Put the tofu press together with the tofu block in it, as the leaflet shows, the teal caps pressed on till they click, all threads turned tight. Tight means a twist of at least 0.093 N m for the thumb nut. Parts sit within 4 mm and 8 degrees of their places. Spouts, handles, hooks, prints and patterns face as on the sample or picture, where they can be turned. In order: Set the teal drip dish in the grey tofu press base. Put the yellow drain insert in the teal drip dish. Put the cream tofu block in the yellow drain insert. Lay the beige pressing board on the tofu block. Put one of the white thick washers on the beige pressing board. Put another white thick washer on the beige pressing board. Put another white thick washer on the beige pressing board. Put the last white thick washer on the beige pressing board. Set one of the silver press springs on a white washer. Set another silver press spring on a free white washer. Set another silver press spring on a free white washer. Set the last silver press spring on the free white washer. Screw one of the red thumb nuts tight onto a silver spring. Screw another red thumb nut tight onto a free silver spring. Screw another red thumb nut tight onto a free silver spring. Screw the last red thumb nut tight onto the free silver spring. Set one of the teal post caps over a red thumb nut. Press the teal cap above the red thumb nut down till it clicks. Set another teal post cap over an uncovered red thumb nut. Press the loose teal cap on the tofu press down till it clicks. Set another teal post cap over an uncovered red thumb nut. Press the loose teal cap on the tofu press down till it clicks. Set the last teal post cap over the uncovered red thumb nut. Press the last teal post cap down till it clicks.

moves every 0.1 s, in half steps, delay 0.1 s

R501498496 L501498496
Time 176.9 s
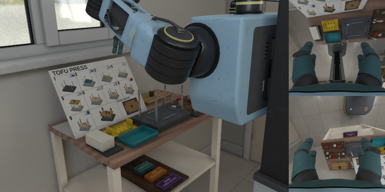C518 R591546521500600500421500439112t519434631i519566631m481566631r481434631e659503490 L487539507500600500579500561112t519566631i519434631m481434631r481566631e476498432

B500500503
B500500511
L499500496 B500500523
B500500535
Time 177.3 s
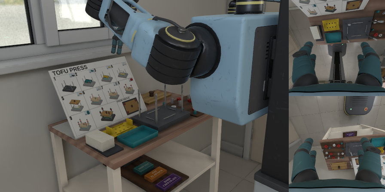C518 R588546521500600500422500437112t519434631i519566631m481566631r481434631e658503491 L485539505500600500578500563112t519566631i519434631m481434631r481566631e475498431

B500500545
B500500555
B500500563
B500500570
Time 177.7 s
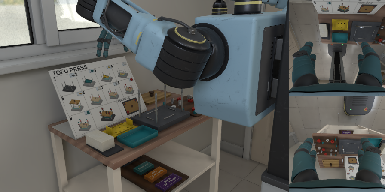C518 R571546523500600500432500426112t519434631i519566631m481566631r481434631e647502501 L472539492500600500568500573112t519566631i519434631m481434631r481566631e473498418

B500500574
B500500578
B500500580
B500500580
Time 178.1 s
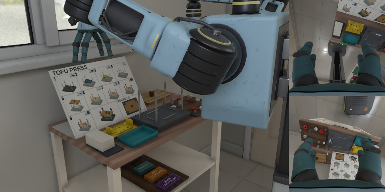C518 R545546520500600500450500413112t519434631i519566631m481566631r481434631e624502516 L455539468500600500550500587112t519566631i519434631m481434631r481566631e472498397

B500500578
B500500575
B500500570
B500500562
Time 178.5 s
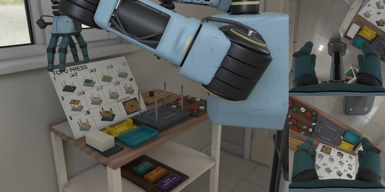C518 R519546511500600500471500404112t519434631i519566631m481566631r481434631e597503525 L443539440500600500529500596112t519566631i519434631m481434631r481566631e476498375

B500500554
B500500545
B500500534
B500500523
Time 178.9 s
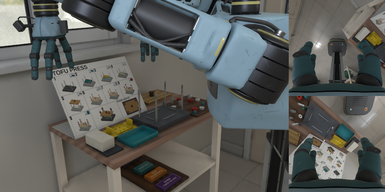C518 R503545502500600500486500401112t519434631i519566631m481566631r481434631e576503528 L439539420500600500514500599112t519566631i519434631m481434631r481566631e482498360

B500500511
hold
hold
R502500498 L502500498 B500500500
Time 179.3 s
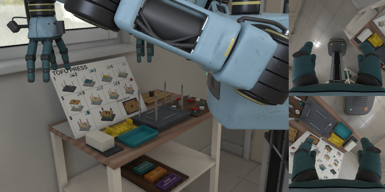C518 R501545500500600500489500401112t519434631i519566631m481566631r481434631e571503528 L439539416500600500511500599112t519566631i519434631m481434631r481566631e484498356

R503510496e498512500 L503510496e500512502
R503526496e498528500 L503526496e500528502
R503544496e498544500 L503544496e500546502
R502560498e498556502 L502560498e498558500
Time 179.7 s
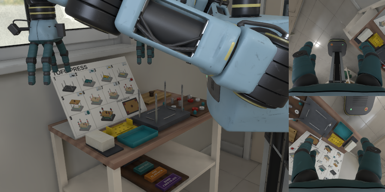C518 R501548500500600500489500401112t519434631i519566631m481566631r481434631e571504528 L439542416500600500511500599112t519566631i519434631m481434631r481566631e484499356

R502564498e498558502 L502564498e498560500
R502562498e500558502 L503562496e498560500
R502558498e498556500 L501558496e500558500
R502554498e498556500 L503556496e500558502
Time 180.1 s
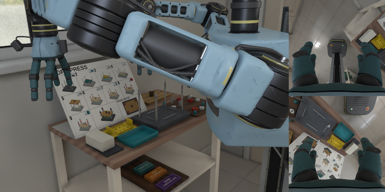C518 R501558500500600500489500401112t519434631i519566631m481566631r481434631e571513528 L439552416500600500511500599112t519566631i519434631m481434631r481566631e484508355

R502554498e498556500 L503554496e499558504
R502554498e498558500 L502554498e499558504
R502546498e498556500 L502546498e501554506
R502532498e496546499 L502532498e503544507
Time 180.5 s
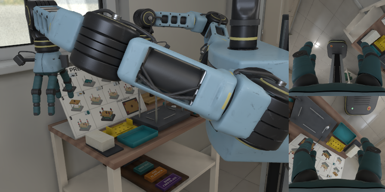C518 R501567500500600500489500401112t519434631i519566631m481566631r481434631e571522528 L439561416500600500511500599112t519566631i519434631m481434631r481566631e484517355

hold
hold
hold
hold
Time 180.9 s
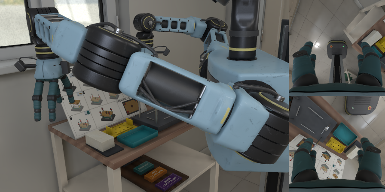C518 R501570500500600500489500401112t519434631i519566631m481566631r481434631e571528528 L439564416500600500511500599112t519566631i519434631m481434631r481566631e484523356

hold
Rt500495498i500505498m500505498r500495498
Rt500485493i500515493m500515493r500485493
Rt500477486i500523486m500523486r500477486
Rt500478484i500523484m500523484r500477484
Rt500485488i500516487m500516487r500484487
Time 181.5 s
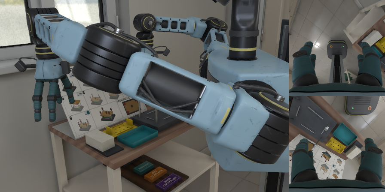C518 R501570500500600500489500401112t519420625i519578626m481578626r481422626e571528528 L439564416500600500511500599112t519566631i519434631m481434631r481566631e484523356

Rt500493494i500509492m500509492r500491492
hold
hold
R501504496500496500500t500507505i500493505m500493505r500507505 L504500486
R499510494500492500500t500513509i500487509m500487509r500513509 L508500475
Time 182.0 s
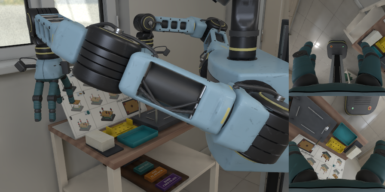C518 R501570500500600500489500401112t519406613i519592615m481592615r481408615e571528528 L439564416500600500511500599112t519566631i519434631m481434631r481566631e484523356

R496522489500484500500t500512507i500487508m500487508r500513508 L515500450
R492532483500476500500t500512507i500488507m500488507r500512507 L520500430
R489546478500468500500t500511507i500491506m500491506r500509506 L525498413
R485556476500460500500t500512508i500487508m500487508r500513508 L525498411
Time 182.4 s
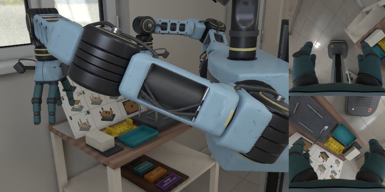C518 R500573499500600500496500400112t519420622i519579623m481579623r481420623e569529529 L440564410500600500511500599112t519566631i519434631m481434631r481566631e484522348

R481564475500456500500t500511507i500488507m500488507r500512507 L523498425
R482566473500454502500t500512504i500487504m500487504r500513504 L518500446
R482566473500454502500t500504501i500495502m500495502r500505502 L511500467
R482566473500452502500t500511503i500483504m500483504r500517504
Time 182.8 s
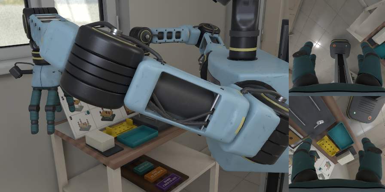C518 R497583496501600500520500402112t519434631i519566631m481566631r481434631e564533531 L444564398500600500511500599112t519566631i519434631m481434631r481566631e485522335

R482566473500452502500t500503501i500496501m500496501r500504501
R480566473500452502500t500511502i500483503m500483503r500517503
R480566473500454502500t500500499i500502498m500502498r500498498
R480564473500454502500t500504501i500493501m500493501r500507501
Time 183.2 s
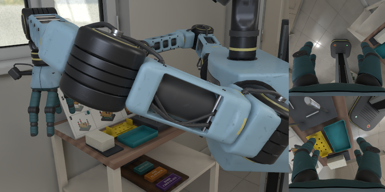C518 R493594492501600500545499411097t519442633i519555633m481555633r481445633e558533531 L444564396500600500511500599112t519566631i519434631m481434631r481566631e486522333

R484558473500458502500t500496499i500507498m500507498r500493498
R485550478500464502500t500506501i500492501m500492501r500508501
R490536482500472502500t500513501i500481501m500481501r500519501
R494524489500482500500t500516501i500477501m500477501r500523501
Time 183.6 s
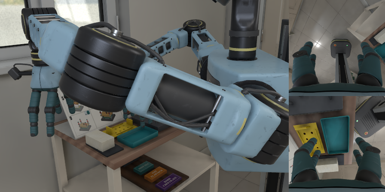C518 R490604488500600500565500424094t519444633i519554633m481554633r481446633e551528529 L444564396500600500511500599112t519566631i519434631m481434631r481566631e486522333

R497512493500490500500t500492498i500512497m500512497r500488497
hold
hold
Ri500509498m500509498r500491498
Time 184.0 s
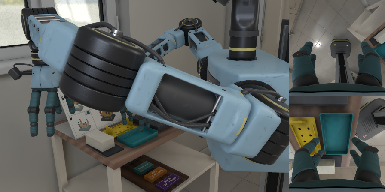C518 R489608486501600500571500430088t519446632i519550633m481550633r481450633e548527528 L444564396500600500511500599112t519566631i519434631m481434631r481566631e486522333

hold
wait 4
R505498497 L505498497
hold
hold
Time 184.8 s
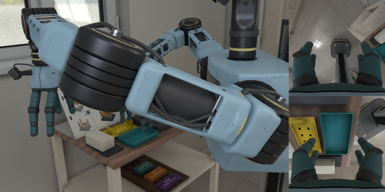C518 R489608486500600500571500430101t519441631i519558631m481558631r481441631e548527528 L444564396500600500511500599112t519566631i519434631m481434631r481566631e486522333

L503498496
hold
hold
R504504503
R505512505
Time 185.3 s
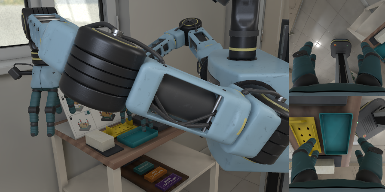C518 R489608486500600500571500430101t519441631i519558631m481558631r481441631e548527528 L444564396500600500511500599112t519566631i519434631m481434631r481566631e486522333

R509528507500502500500
R509542507
R507546505
R504544503
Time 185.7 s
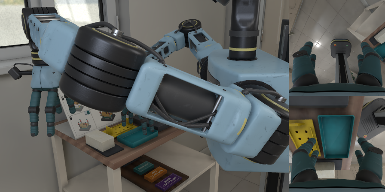C518 R490612487501600500570499429101t519441631i519559631m481559631r481441631e548529528 L444564396500600500511500599112t519566631i519434631m481434631r481566631e486522333

R502534500
R502526498
hold
hold
